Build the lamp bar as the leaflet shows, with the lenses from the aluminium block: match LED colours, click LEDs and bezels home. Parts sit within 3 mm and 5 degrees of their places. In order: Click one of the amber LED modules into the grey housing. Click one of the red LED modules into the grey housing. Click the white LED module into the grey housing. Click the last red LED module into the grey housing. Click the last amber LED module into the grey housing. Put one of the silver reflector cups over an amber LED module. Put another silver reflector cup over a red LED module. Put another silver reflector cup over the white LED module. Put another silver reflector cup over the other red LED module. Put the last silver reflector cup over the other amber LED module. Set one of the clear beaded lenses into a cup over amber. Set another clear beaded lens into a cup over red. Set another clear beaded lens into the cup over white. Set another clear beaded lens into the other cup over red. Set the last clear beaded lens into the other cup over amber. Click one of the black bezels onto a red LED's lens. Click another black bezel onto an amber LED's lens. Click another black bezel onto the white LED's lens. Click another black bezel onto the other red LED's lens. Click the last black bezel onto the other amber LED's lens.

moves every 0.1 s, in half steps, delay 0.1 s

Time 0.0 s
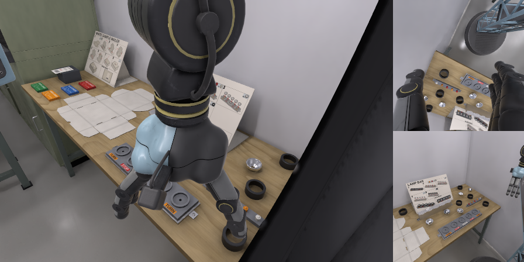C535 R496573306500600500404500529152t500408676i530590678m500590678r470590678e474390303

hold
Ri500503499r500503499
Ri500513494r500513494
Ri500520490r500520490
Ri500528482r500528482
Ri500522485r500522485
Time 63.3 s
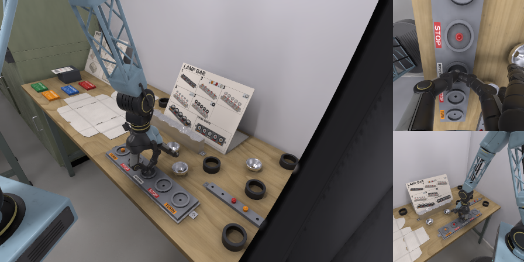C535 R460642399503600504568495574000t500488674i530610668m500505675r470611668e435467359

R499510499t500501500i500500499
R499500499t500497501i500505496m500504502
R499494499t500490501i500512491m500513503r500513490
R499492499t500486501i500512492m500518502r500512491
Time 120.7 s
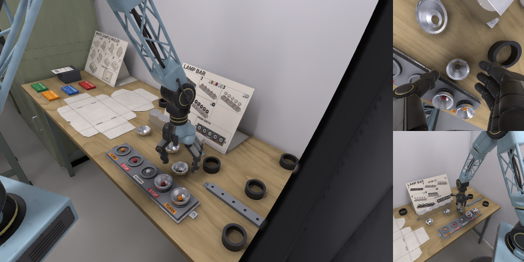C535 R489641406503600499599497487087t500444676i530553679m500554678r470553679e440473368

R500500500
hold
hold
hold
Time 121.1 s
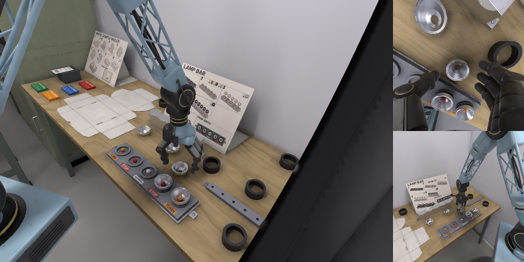C535 R489641406503600499599497487087t500444676i530553679m500554678r470553679e440473368

hold
R499514501t500503500i500497500m500497500r500497500
R500526503t500505500i500495500m500495500r500496500
R500534503r500496500
R501528501t500505500i500495500m500495500r500495500
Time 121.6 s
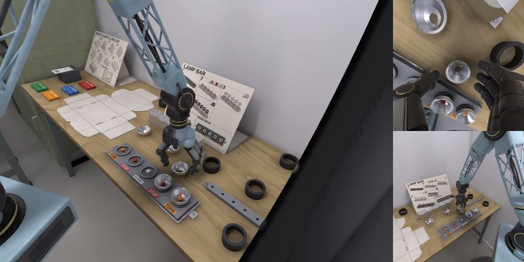C535 R489645407503600499599497487080t500447676i530550679m500550678r470550679e442476371

R499518499t500505500i500495500m500495500r500495500
Rt500505500i500495500m500495500r500495500
Rt500505500i500495500m500495500r500495500
Rt500505500i500495500m500495500r500495500
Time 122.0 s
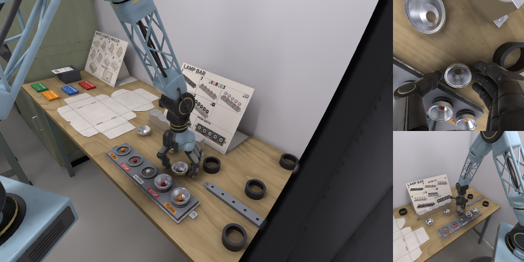C535 R489647407503600499599497487070t500452676i530544679m500545678r470545679e444477372

Rt500505500i500495500m500495500r500494500
Rt500505500i500494500m500495500r500494500
Rt500505500i500494500m500495500r500494500
Rt500505500i500494500m500495500r500494500
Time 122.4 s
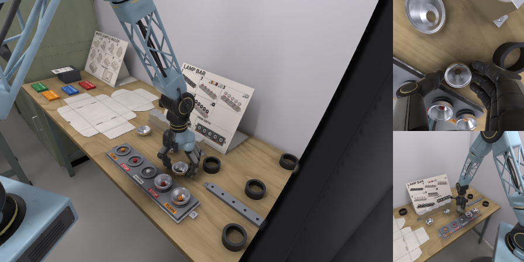C535 R489647407503600499599497487060t500457676i530537679m500540678r470538679e444477372

Rt500500499i500494500m500499500r500494500
Rt500499500i500494500r500494500
Ri500494500r500494500
Ri500494499r500494499
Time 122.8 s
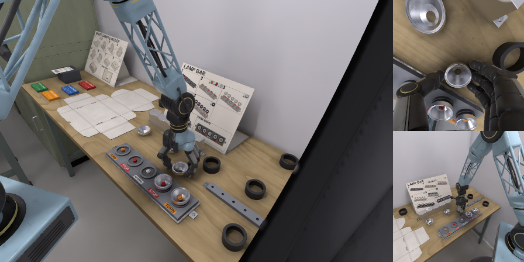C535 R489647407503600499599497487061t500456676i530531679m500540679r470532679e444477372

Ri500494500r500494500
Ri500494500r500494500
Ri500495500r500495500
Ri500494500r500494500
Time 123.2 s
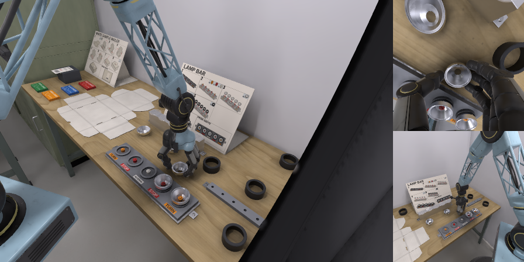C535 R489647407503600499599497487061t500456676i530525679m500540678r470526679e444477372

Rt500502499i500499499m500499499r500499499
Rt500506499i500498499m500497499r500498499
Rt500510498i500497498m500495499r500497498
Rt500510499i500496499
Ri500495499r500496499
Rt500509499
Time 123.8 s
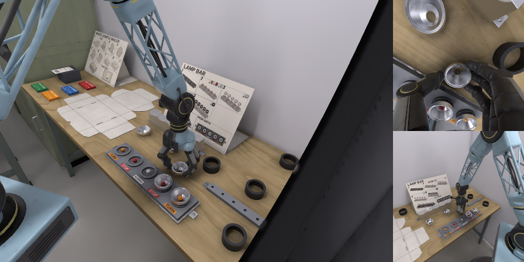C535 R489647407503600499599497487058t500457676i530525678m500538678r470524678e444477372

hold
R501490499r500495499
R501474499
R493460499
R479452496
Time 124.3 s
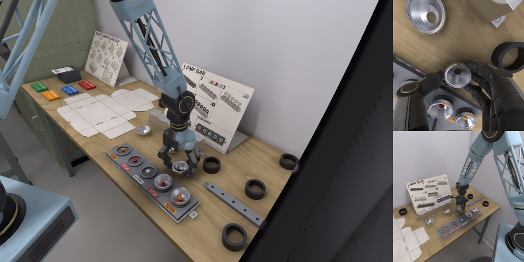C535 R489644406503600499599497487058t500457676i530524678m500538678r470524678e441474370

R470456493500492500500
R469468492500480500500
R472482492500468500500
R473488493501464501500
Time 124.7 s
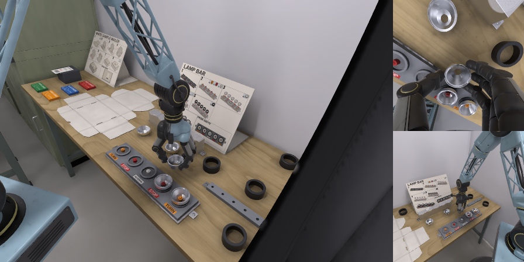C535 R483636405503600500600497496058t500457676i530524678m500538678r470524678e435469364

R472488492500462503500
R470488493499462501500
R470488493500462500500
R469490492500464500500
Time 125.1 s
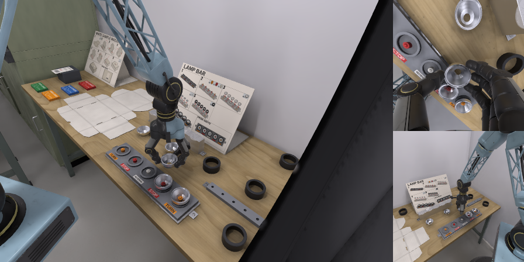C535 R477634404503600501597497523058t500457676i530524678m500538678r470524678e433466359

R470490491500462500500
R470492493499462501500
R469494495499462501500
R470492493501464501500
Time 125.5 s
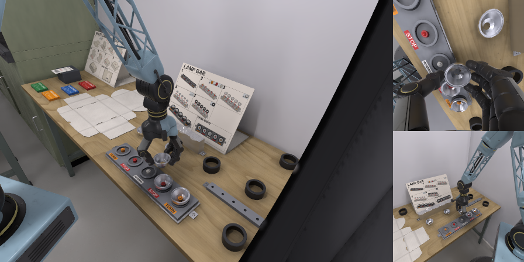C535 R471632402503600501588497548058t500457676i530524678m500538678r470524678e431464355

R470494491501464501500
R469496489500462500500
R466502492499468501500
R462510491499480501500
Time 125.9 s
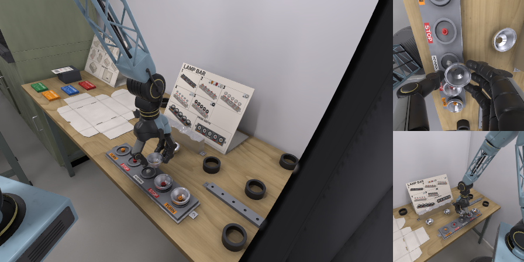C535 R465631401502600502572497569058t500457676i530524678m500538678r470524678e430462352

R469518492500490500500
R482526496
R494522500
R500512500
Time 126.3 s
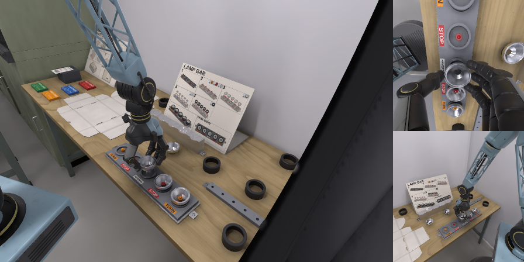C535 R459635399502600502567497574058t500457676i530524678m500538678r470524678e431464355

hold
hold
hold
hold
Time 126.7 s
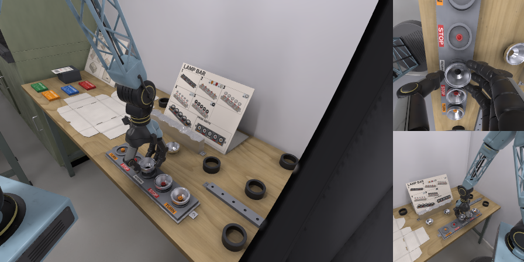C535 R460636399502600502568497574058t500457676i530524678m500538678r470524678e431464355

hold
R500500500
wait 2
R501506499
R501514499
R501520499
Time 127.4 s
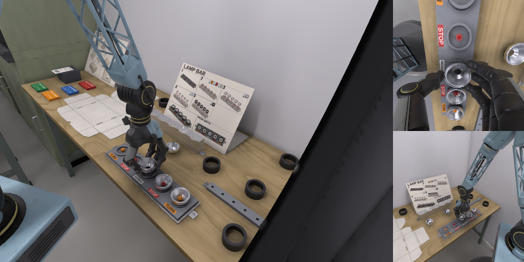C535 R460637399502600502568497574058t500457676i530524678m500538678r470524678e432464356

R501518499
R499516499
R499516499
hold
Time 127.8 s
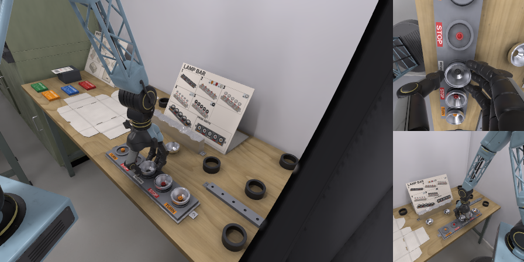C535 R460641399502600502568497574058t500457676i530524678m500538678r470524678e434466359

hold
hold
hold
hold
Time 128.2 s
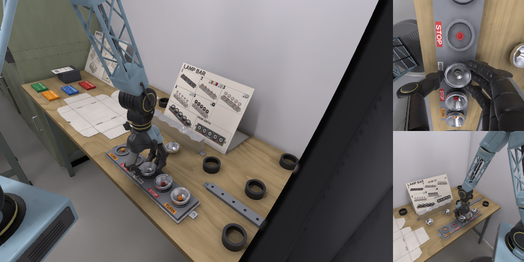C535 R460642399502600502568497574058t500457676i530524678m500538678r470524678e434467359

Rt500504499i500497499m500497499r500498499
R500498500t500501500i500499500m500499500r500499500
Rt500499500i500501500m500501500r500501500
Rr500501500
Rt500499500i500502500m500502500r500502500
Rt500499500i500502500m500502500
Rt500495500i500506500m500505500r500506500
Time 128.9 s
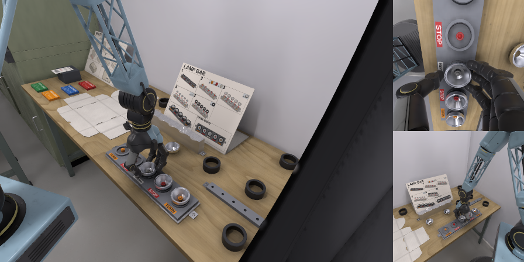C535 R460642399502600502568497574062t500455676i530527679m500540678r470526678e434466359

Rt500492500i500512500m500508500r500512500
Rt500489500i500517500m500511500r500518500
Rt500488500i500521500m500512500r500521500
Rt500490500i500517499m500510500r500517500
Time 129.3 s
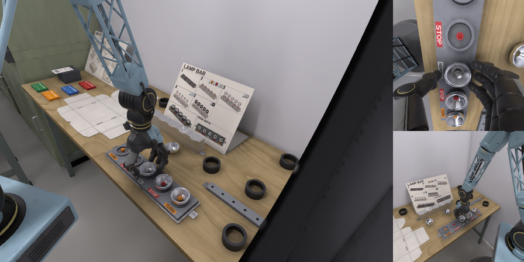C535 R460642399502600502568497574081t500446676i530542679m500551678r470543678e434466359

Rt500494500m500506500
Rt500498500m500502500
R500490500t500501500i500502500m500499500
R500472500m500498500
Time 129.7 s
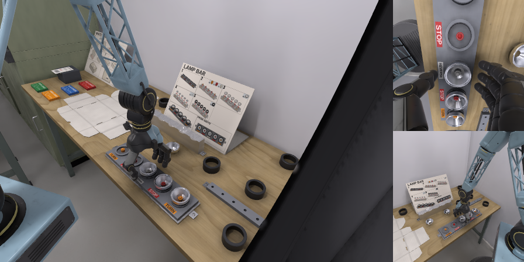C535 R460640399502600502568497574091t500441676i530553678m500556678r470553678e434466359

R504456507t500503500
R509450520t500503500
R516460529500506500500m500499500e490490479
R515478531500520500500
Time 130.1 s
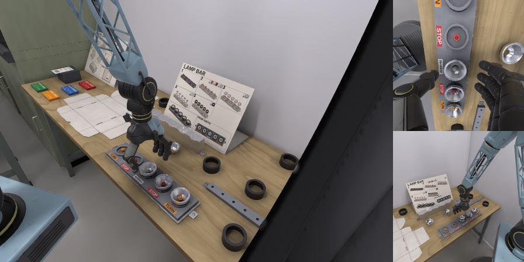C535 R461632402502600502569497573088t500443676i530554678m500554678r470553678e429463353

R515492528500532500500
R512498528500538500500
R512500528500538500500
R513500527500538500500
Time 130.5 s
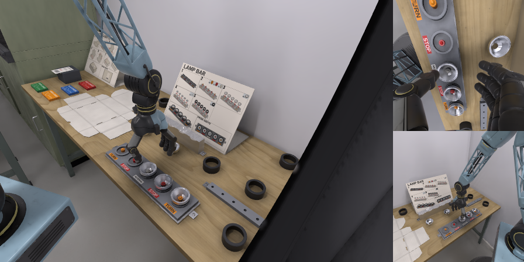C535 R464631408502600502584497554087t500444676i530554678m500554678r470553678e429464356

R513500527500540500500
R515500528500540500500
R513502527500540500500
R513504527500540500500
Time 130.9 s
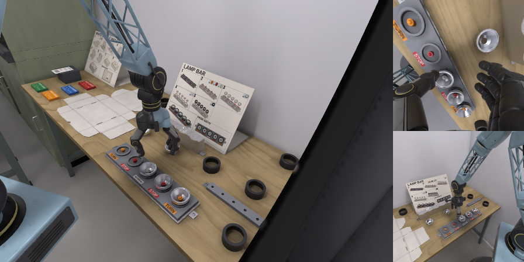C535 R467631414502600501596498528087t500444676i530554678m500554678r470553678e428466362

R510504527500540500500
R512502528501540499500
R513502527501540499500
R513502527500540500500
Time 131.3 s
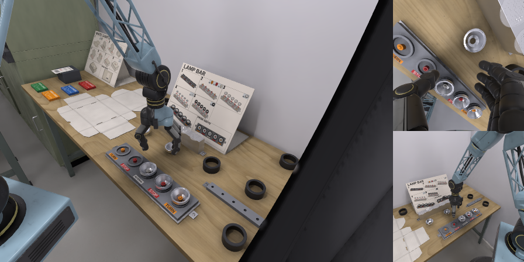C535 R469632419503600500600497499087t500444676i530554678m500554678r470553678e427468367

R513504527500538500500
R515504528499538499500
R513504527499540499500
R512504528500540500500
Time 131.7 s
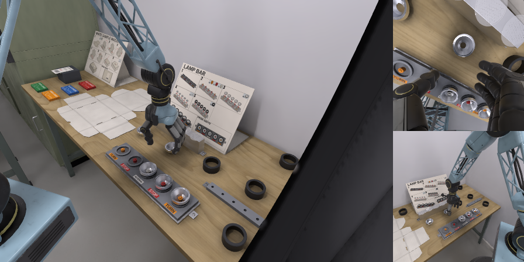C535 R472632425502600499596497472087t500444676i530554678m500554678r470553678e426471373

R512504525501540499500
R513506527501538499500e499514524
R513506527500540500500
R513508527500540500500
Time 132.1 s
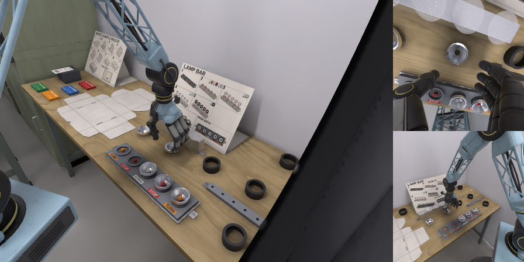C535 R475633430502600499584498446087t500444676i530554678m500554678r470553678e425474379

R512512528500532500500
R515520534501520499500
R515528528500510500500
R510532518
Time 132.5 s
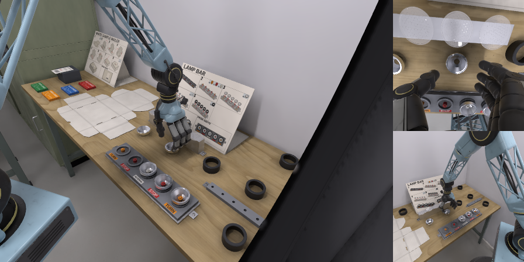C535 R478637436502600498574498432087t500444676i530554678m500554678r470553678e426478385

R504526507
hold
hold
hold
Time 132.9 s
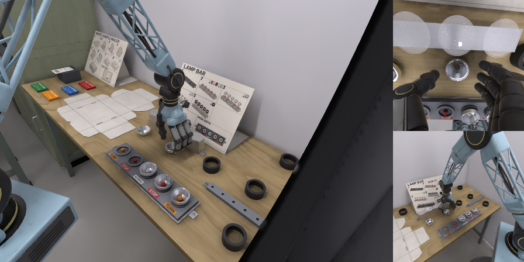C535 R478641437502600498574498432087t500444676i530554678m500554678r470553678e427481388

hold
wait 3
R500514503t500503500i500496500m500496500r500497500
R500528506t500505500i500495500m500495500r500495500
R501534504i500495500m500495500
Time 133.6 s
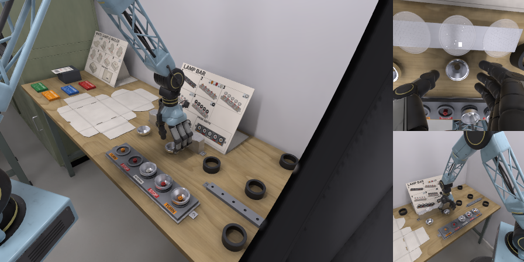C535 R478642437502600498574498432085t500445676i530552678m500552678r470552678e428482389

R501528501t500505500i500495500m500495500r500495500
R501516499t500505500i500495500m500495500r500495500
R500506500t500505500i500495500m500495500r500495500
Rt500505500i500495500m500495500r500495500
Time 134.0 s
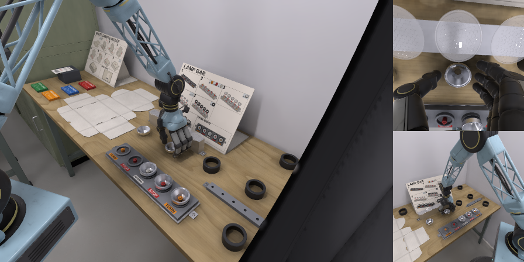C535 R478647438502600498574497432073t500450676i530546678m500547678r470546678e429484391

Rt500505500i500495500m500495500r500495500
Rt500505500i500495500m500495500r500495500
Rt500505500i500495500m500495500r500494500
Rt500505500i500495500m500495500r500494500
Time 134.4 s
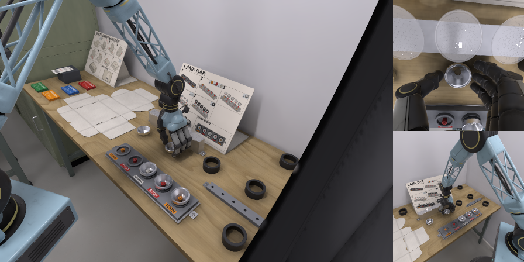C535 R478647438502600498574498432063t500455676i530541678m500541678r470541679e429484391

Rt500505500i500495500m500495500r500494500
Rt500500499i500495500m500501500r500494500
Rt500499500i500495500m500501500r500494500
Ri500495500r500494500
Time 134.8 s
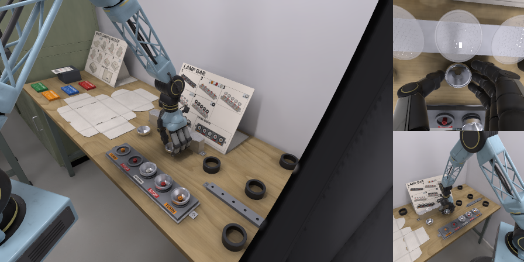C535 R478647438502600498574498432061t500457676i530535678m500541678r470533679e429484391

Ri500495500m500499500r500494500
Ri500495500r500494500
Ri500495500r500494500
Ri500495500r500494500
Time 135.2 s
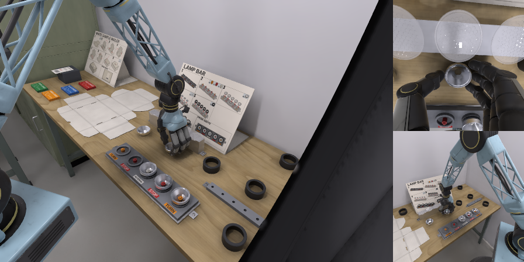C535 R478647438502600498574498432061t500456676i530530678m500540678r470527679e429484391

Ri500495500r500499500
Ri500495500r500500499
Ri500495500
Ri500495500
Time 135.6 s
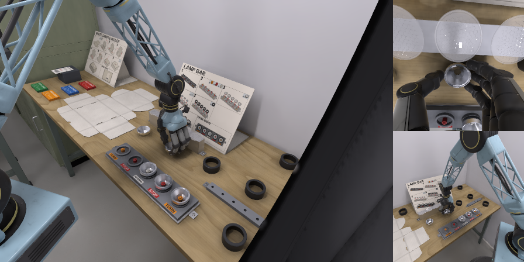C535 R478647438502600498574498432061t500455676i530524678m500540678r470526679e429484391

Rt500503499i500499499m500498499r500497499
Rt500507499i500499499m500497499r500495499
Rt500510498i500497498m500495499r500494499
hold
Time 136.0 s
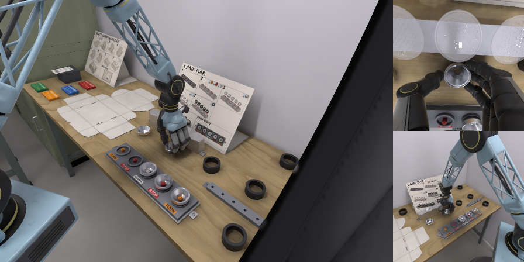C535 R478647438502600498574498432059t500457676i530524678m500538678r470525678e429484391

R500490500i500495499r500494499
R500474500t500509499m500496500
R493458496
R480452486
